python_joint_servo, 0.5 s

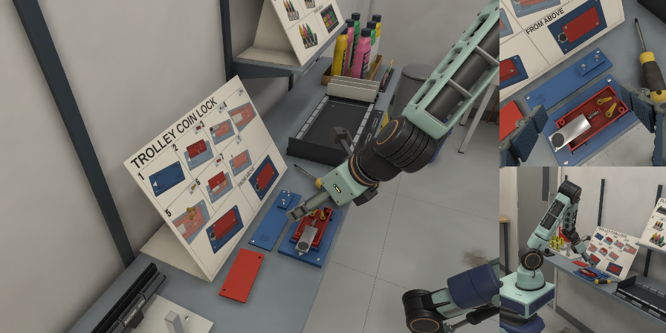R joints 40 28 50 125 93 -44 115, 532 -86 90, 43 -38 -82, -65 -76 1, 109. Torso joints 306. Camera 585 472 615, 11 -78 -61, -99 -12 -3
arm.servo_j([0.690, 0.495, 0.866, 2.188, 1.629, -0.769, 1.999])
arm.gripper.move(0.109)
torso.move(0.306)

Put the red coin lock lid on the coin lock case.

arm.servo_j([0.567, 0.712, 0.890, 1.921, 1.726, -0.792, 1.627])
arm.gripper.move(0.138)
